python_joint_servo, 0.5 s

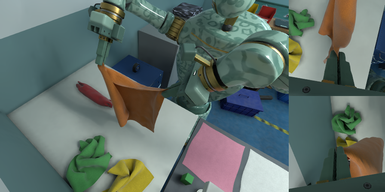R joints 140 44 -93 98 120 -91 154, 613 -187 1142, 61 19 -77, -73 -26 -64, 2. L joints 143 33 -102 97 147 -68 8, 537 27 1111, 20 -59 -78, -95 -33 0, 2. Torso joints 189. Base. Camera 761 140 1405, -45 -41 -79, -71 71 4
right.servo_j([2.452, 0.774, -1.623, 1.704, 2.102, -1.590, 2.694])
right.gripper.move(0.002)
left.servo_j([2.498, 0.583, -1.775, 1.696, 2.565, -1.183, 0.142])
left.gripper.move(0.002)
torso.move(0.189)
base.move(0.000, 0.000, 0.000)

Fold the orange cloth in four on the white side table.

right.servo_j([2.440, 0.811, -1.633, 1.767, 2.073, -1.568, 2.734])
right.gripper.move(0.003)
left.servo_j([2.432, 0.555, -1.673, 1.500, 2.713, -1.526, 0.061])
left.gripper.move(0.003)
